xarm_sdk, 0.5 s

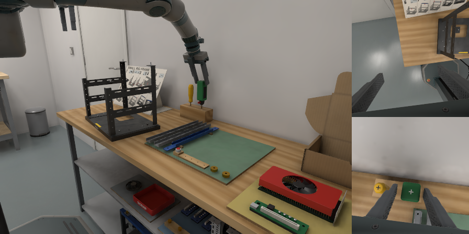R 875 -291 1021, 39 -1 -92, -1 -100 0, 62. L 473 400 1306, 0 0 -100, 0 -100 0, 128. Base. Camera -76 -1058 1219, 67 68 -31, 71 -70 0
right.set_servo_cartesian([874.6, -291.3, 1021.1, 179.8, -23.1, -0.4])
right.set_gripper_position(409)
left.set_servo_cartesian([473.0, 399.9, 1305.8, -180.0, 0.2, 0.0])
left.set_gripper_position(850)
base.move(0.0, 0.0, 0.0)

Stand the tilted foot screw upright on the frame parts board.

right.set_servo_cartesian([863.9, -287.3, 1097.6, 179.8, -24.3, -10.6])
left.set_servo_cartesian([472.1, 399.6, 1306.3, -179.9, 0.1, 0.0])
base.move(0.0, -0.2, 0.0)
